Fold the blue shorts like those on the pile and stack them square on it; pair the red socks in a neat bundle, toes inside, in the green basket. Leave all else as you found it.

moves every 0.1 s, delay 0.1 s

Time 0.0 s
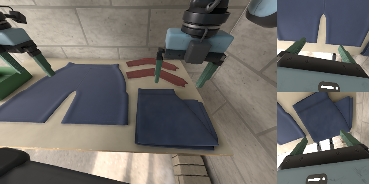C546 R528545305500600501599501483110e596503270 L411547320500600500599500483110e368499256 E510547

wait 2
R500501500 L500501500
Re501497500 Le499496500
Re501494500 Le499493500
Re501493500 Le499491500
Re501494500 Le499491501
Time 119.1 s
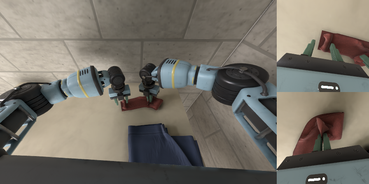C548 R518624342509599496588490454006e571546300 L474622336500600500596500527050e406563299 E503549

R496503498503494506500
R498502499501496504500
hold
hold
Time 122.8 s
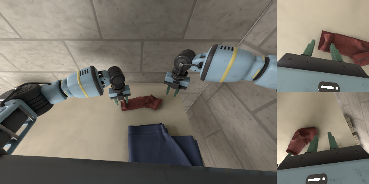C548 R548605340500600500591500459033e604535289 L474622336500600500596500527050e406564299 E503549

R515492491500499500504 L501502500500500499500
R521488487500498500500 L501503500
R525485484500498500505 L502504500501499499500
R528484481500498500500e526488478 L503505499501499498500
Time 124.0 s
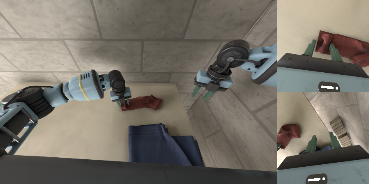C548 R574590323500600500593500464042e628529267 L476627336504600501596495528047e406566298 E503549

hold
hold
hold
L501504499
L501508499
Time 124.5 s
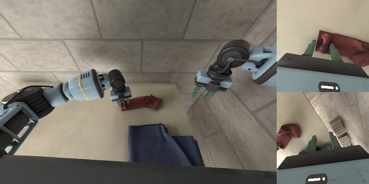C548 R574589323500600501593500464042e628528267 L476627336504600501596496528047e407567298 E503549

L501508499
L501505499
hold
hold
R501495506500499500500
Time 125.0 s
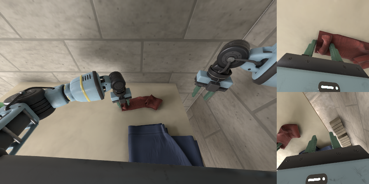C548 R574589323500600501593500464042e628529267 L476629336504600502596495528047e407568298 E503549

R502488512500498500500
R502483517500498500500
R503481520500498500500 L500502500
R503478523500497500500
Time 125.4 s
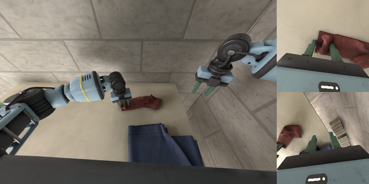C548 R575584328500600501594500466042e625526270 L476629336504600502596495528047e407568298 E503549

R503476525499497500500
R503475525500497500500
R503476525500498500500
R504478523500498500500
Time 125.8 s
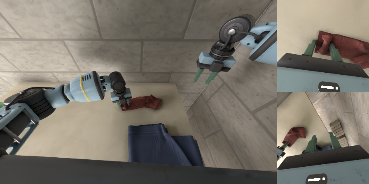C548 R577574339500600500595500470042e618523276 L476629336504600502596495528047e407568298 E503549

R503480521500497500500
R503482518
R502486515500499500500
R501492508
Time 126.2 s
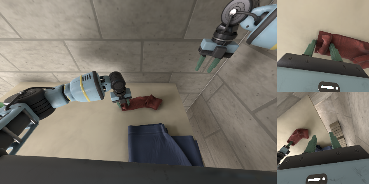C548 R578565348500600500596500473042e612520280 L476629336504600502596495528047e407568298 E503549

hold
hold
hold
hold
hold
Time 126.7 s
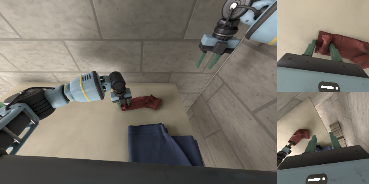C548 R578564349500600500596500473042e612520281 L476629336504600502596495528047e407568298 E503549

R500501501
R500501502
hold
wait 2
L501502500500500500494
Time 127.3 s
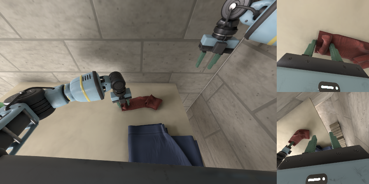C548 R578564349500600500596500473042e612520281 L476629336504600502596495528047e407568298 E503549

L502502500500500500488
L502502501
R500500500 L502502501499500500494
L503502501
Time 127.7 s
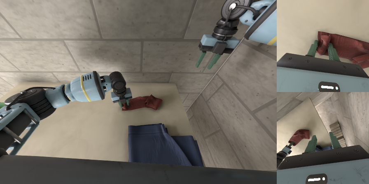C548 R578564349500600500596500473042e612520281 L477629336505600501596495528029e407568298 E503549

L502502500500500500494
L502502500
L502503500500500501490
L503503501499500501490
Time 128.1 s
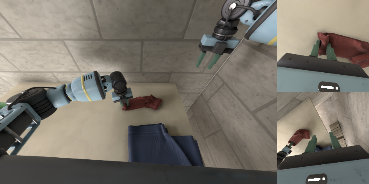C548 R578564349500600500596500473042e612520281 L478629337505600502596495528014e408568298 E503549

L502503501499500501496
L503503501500500500500
L502503500500499500496
L503503500
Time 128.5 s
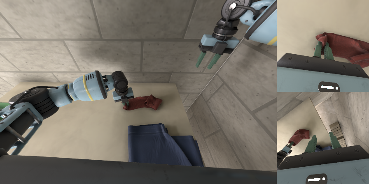C548 R578564349500600500596500473042e612520281 L479629337505600502596495529006e410568299 E503549

L503503500
L503503501
L503503501
hold
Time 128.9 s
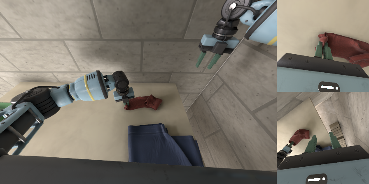C548 R578564349500600500596500473042e612520281 L481629337505600501596495529006e411568299 E503549

hold
hold
L501498500499500501500
L503492500499501502500
L505487500499501502500
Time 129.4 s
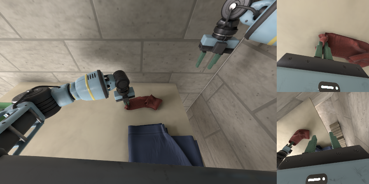C548 R578564349500600500596500473042e612520281 L481627337503600501596497528006e412567300 E503549

L505484500499500503500
L506482501500500504500
L508481501500500503500
L510481500501501503500
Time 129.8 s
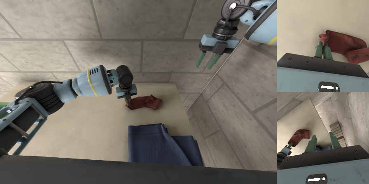C548 R578564349500600500596500473042e612520281 L484620337499600500596501528006e416564302 E503549

L511482500501502503500e512486506
L511484501501503503500
L511486501502503502500
L511489500502503502500
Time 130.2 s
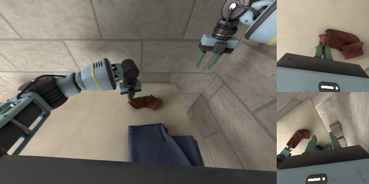C548 R578564349500600500596500473042e612520281 L488613338495600502597504525006e420559304 E503549

L509491500501503502490
L505495500
L502499500500501500500
L500500500
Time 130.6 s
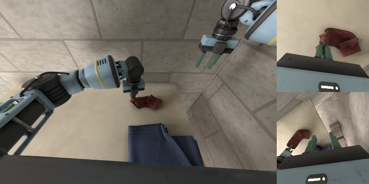C548 R578564349500600500596500473042e611520281 L491610338493600503597506522005e424557305 E503549

hold
hold
hold
L503497501501501501500
L507494501501502502500
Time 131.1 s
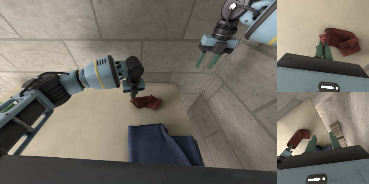C548 R578564349500600500596500473042e612520281 L491610338493600504597506522005e425557305 E503549

L511493500501503502500
L512493500501504503500
L513493501502505503500
L514493501502505503500
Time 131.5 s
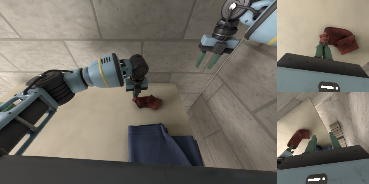C548 R578564349500600500596500473042e612520281 L496607338490599506598509517005e431555306 E503549

L516494501502505503500
L517496501502505504500
L518498501502506504500
L519499501502507504500
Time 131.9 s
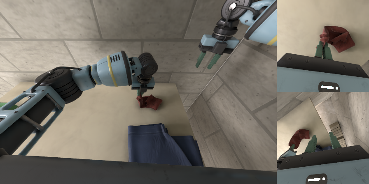C548 R578564349500600500596500473042e612520281 L503605339486598510599514510005e440552307 E503549

L520502501503507504500
L520505501503507504500
L521507501502507504500
L520508502502507505500e526497495
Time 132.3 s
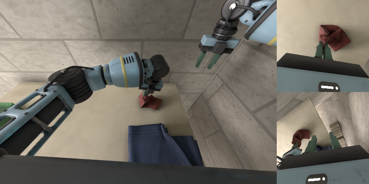C548 R578564349500600500596500473042e612520281 L512606339481597515598519500005e451552305 E503549

L519508501502507504500
L518508501502506503500
L516510501502505503500
L514511501502505503500
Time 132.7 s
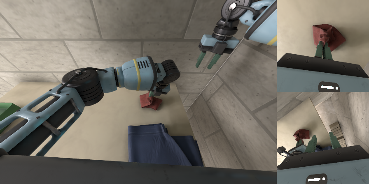C548 R578564349500600500596500473042e612520281 L520610340477595519596525492005e461552303 E503549

L513512500502504503500
L511512500502504502500
L510511501501503502500
L509511501501503502500
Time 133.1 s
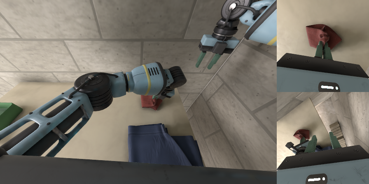C548 R578564349500600500596500473042e612520281 L525615340475594524595529487005e468554300 E503549

L508511500
L506509500501502501500
L503505500
hold
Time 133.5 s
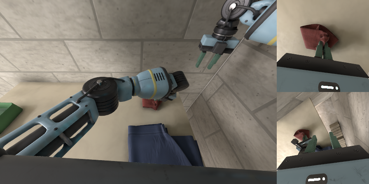C548 R578564349500600500596500473042e612520281 L528619340473593525594531484005e472556298 E503549

L500500500
hold
hold
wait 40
L503503500499500497500
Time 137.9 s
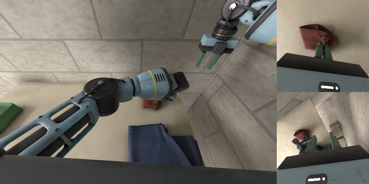C548 R578564349500600500596500473042e612520281 L528619340473593525594531484005e472556298 E503549

L505505500499500495500
L506506499499500494500
L506506499499500493500
L503504500
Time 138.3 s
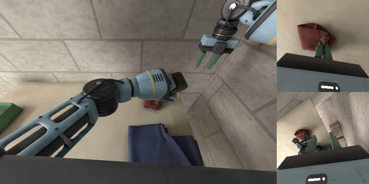C548 R578564349500600500596500473042e612520281 L531621340480595524596524484005e471557298 E503549

hold
L501500500
hold
hold
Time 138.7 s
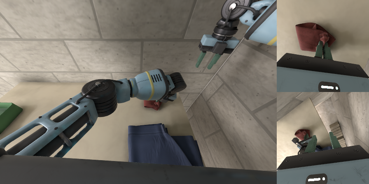C548 R578564349500600500596500473042e612520281 L531622340483596524596522484005e470558298 E503549

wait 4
L501500500500500498510
L503501500499500497512
L504501500499501496500
L505500499499501495507
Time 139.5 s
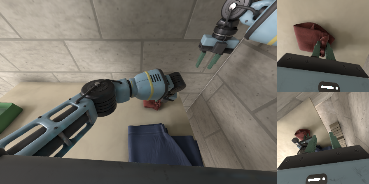C548 R578564349500600500596500473042e612520281 L532622340485596523597519484017e469559299 E503549

L504500499499500496500
L504501499500500497500
L503501500500500498500
L501500500
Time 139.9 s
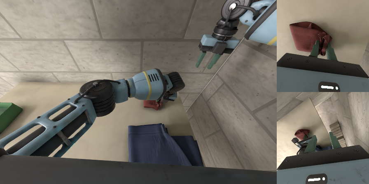C548 R578564349500600500596500473042e612520281 L534622339491597522598513484024e467559299 E503549

hold
hold
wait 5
L503500500500500499507
L506500499500500497515
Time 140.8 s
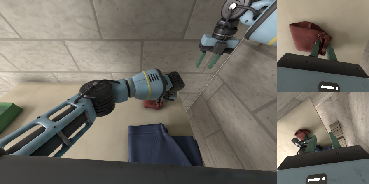C548 R578564349500600500596500473042e612520281 L534622339492597522598512484031e467559299 E503549

L508500498499500496500
L509500499499500496506
L511500499499500496500
L512500498499500495500
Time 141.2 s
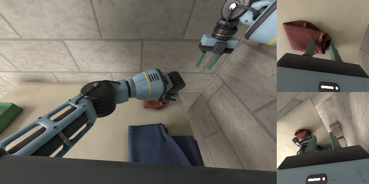C548 R578564349500600500596500473042e612520281 L538622339498598521598506484045e468560299 E503549

L512500498499500494500
L511501499499500494504
L511501499499500494500
L510501498499500495500
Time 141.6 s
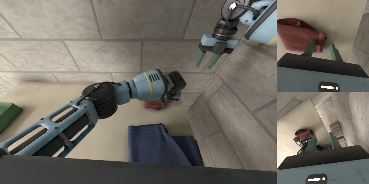C548 R578564349500600500596500473042e612520281 L543622338506598519599497484049e469562298 E503549

L509501499500500495500
L507501499500500496500
hold
L501500500
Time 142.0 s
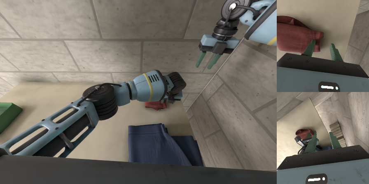C548 R578564349500600500596500473042e612520281 L546622338511598519598492484049e469563298 E503549

hold
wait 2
L500499500500500500503
L500494500499501500500
L499487500498503500504
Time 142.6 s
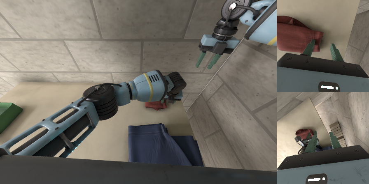C548 R578564349500600500596500473042e612520281 L546621338511598518598492483052e469562298 E503549

L498485500497504500500
L499486500497505500504
L498489500498507501500
L497491500499508501505
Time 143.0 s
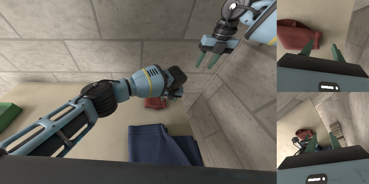C548 R578564349500600500596500473042e612520281 L546616338512598514597492475060e468559299 E503549

L495492501499509501500
L494492501499511501506
L494492501499513501500
L493493502499514502506
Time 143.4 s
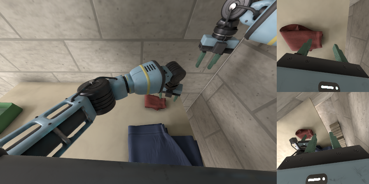C548 R578564349500600500596500473042e612520281 L543612338513599510591493460071e466558300 E503549

L492493502499516502500
L491494501500517502506e493493504
L490494501500517502500e493492505
Re500498499 L490495502500517502505
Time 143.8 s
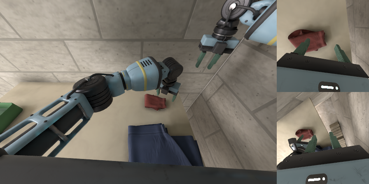C548 R578564349500600500596500473042e612520281 L539609339512599507579495439083e463555302 E503549

L490496502499518503500
L491496501499518503504
L491497501500517502500
L491497501500516502505
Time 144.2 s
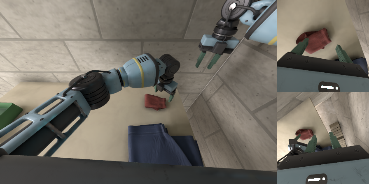C548 R578564349500600500596500473042e611519281 L536608339510599503562497422092e462554302 E503549

L491497502500516502500
L491498502500516502503
L491498501500516502500
L492498501500515503503
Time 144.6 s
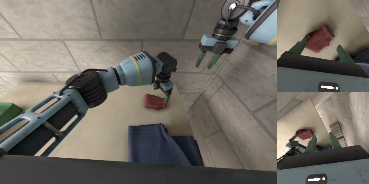C548 R578564349500600500596500473042e611519281 L531606340507600501539498408100e459553303 E503549

L492498501500514503500
L492498501500514502503
L492498502500514502500
L493499502500513502500
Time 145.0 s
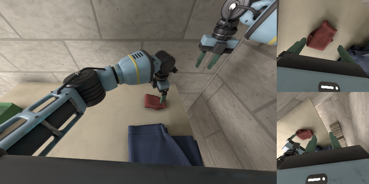C548 R578564349500600500596500473042e611519281 L528606341504600500518499402106e458552304 E503549

L493499501500512502500
L493500501500511502503
L494500501500510501500
L495500501500509501500
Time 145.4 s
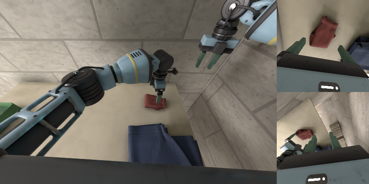C548 R578564349500600500596500473042e611519281 L525605341501600500501500400109e457552304 E503549

L496499501500508501500e498495501
L496500501500507501500
L497500500500504501500
hold
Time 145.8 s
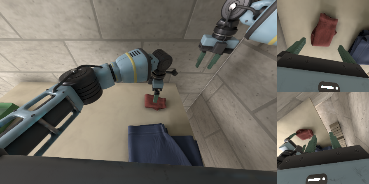C548 R578564349500600500596500473042e611519281 L523605341500600500491500400109e456551305 E503549

hold
hold
L501508501500501500500
L500517501500502500500
L500525500500503500500
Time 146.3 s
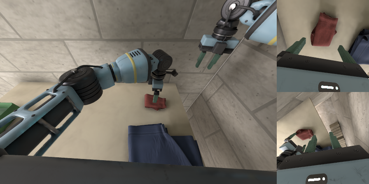C548 R578564349500600500596500473042e611519281 L523607342500600500490500400109e456551304 E503549

L500527501
L500525501500502500500
L500520501500502500500
L500512500
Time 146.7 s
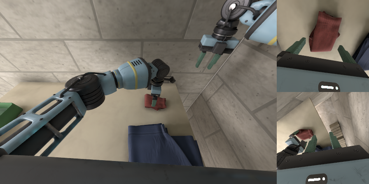C548 R578564349500600500596500473042e611519281 L523618342499600499486499401109e458558303 E503549

hold
hold
L500505500
L500510499
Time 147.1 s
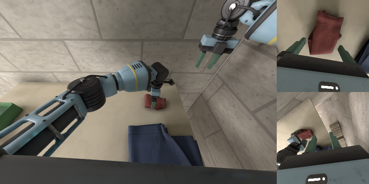C548 R578564349500600500596500473042e611519281 L523621342500600500486499401109e458559303 E503549

L500514498
L500515499
L500515499
L500512499
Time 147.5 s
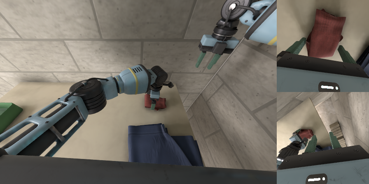C548 R578564349500600500596500473042e611519281 L523627341499600499486499401109e458562302 E503549

L500507499
L500502500
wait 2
L500500500500501500493
hold
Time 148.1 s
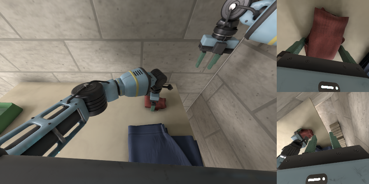C548 R578564349500600500596500473042e611519281 L523629341500600500486500401109e458563301 E503549

L500500500500500500500
hold
hold
L500500500500500500493
hold
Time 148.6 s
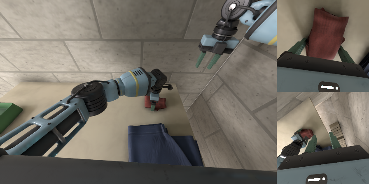C548 R578564349500600500596500473042e611519281 L523629341500600500485500401096e458563301 E503549

L500500500500500500490
L500500500500500500490
hold
hold
